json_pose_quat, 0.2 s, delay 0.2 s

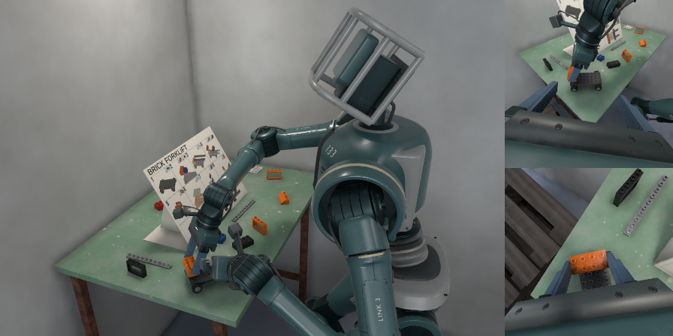R 480 111 72, 32 27 -91, 63 -78 -1, 63. L 336 206 172, 51 -70 -49, -85 -48 -20, 110. Base. Camera 40 964 802, 26 -87 -43, -96 -28 -3
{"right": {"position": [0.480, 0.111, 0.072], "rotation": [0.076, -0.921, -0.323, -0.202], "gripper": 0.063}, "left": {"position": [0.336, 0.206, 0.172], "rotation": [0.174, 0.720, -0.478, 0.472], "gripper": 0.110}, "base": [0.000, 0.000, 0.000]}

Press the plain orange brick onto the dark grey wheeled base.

{"right": {"position": [0.478, 0.108, 0.061], "rotation": [0.074, -0.922, -0.320, -0.205], "gripper": 0.053}}
